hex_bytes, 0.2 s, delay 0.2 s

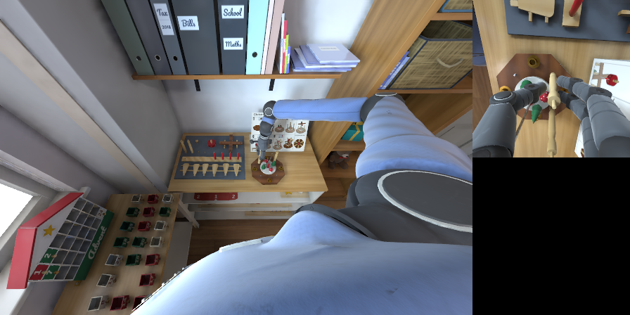R 165 860 657, 0 100 -1, 1 1 100, 16, tips 0 -20 176, 15 19 178, -15 19 178. Base. Head -23 53. Camera 979, 0 80 60, 100 0 0

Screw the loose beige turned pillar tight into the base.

7F37F88018067FB356DE5800800800800800800800800800800800800800800
